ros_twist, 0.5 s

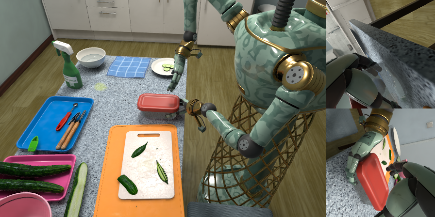R 330 -198 857, 45 -9 -89, 31 95 5, 81, tips 13 -27 93, 18 105 93, 4 106 95. L 356 -122 774, 86 -28 -42, 36 93 10, 71, tips 13 3 105, 17 -81 105, 3 -81 105. Camera 546 622 1466, -16 -73 -67, -98 22 0

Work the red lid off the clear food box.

right_twist: {linear: {x: 0.050, y: 0.120, z: -0.024}, angular: {x: 0.00, y: 0.00, z: 0.00}}
right_gripper: {position: 0.081}
right_thumb: {thumb_x: 0.000, thumb_y: 0.007, thumb_z: 0.004}
right_index: {index_x: 0.000, index_y: -0.004, index_z: 0.004}
right_middle: {middle_x: 0.000, middle_y: -0.005, middle_z: 0.003}
left_twist: {linear: {x: 0.000, y: 0.000, z: 0.000}, angular: {x: 0.00, y: 0.00, z: 0.00}}
left_gripper: {position: 0.056}
left_thumb: {thumb_x: 0.000, thumb_y: 0.000, thumb_z: 0.000}
left_index: {index_x: 0.000, index_y: 0.000, index_z: 0.000}
left_middle: {middle_x: 0.000, middle_y: 0.000, middle_z: 0.000}
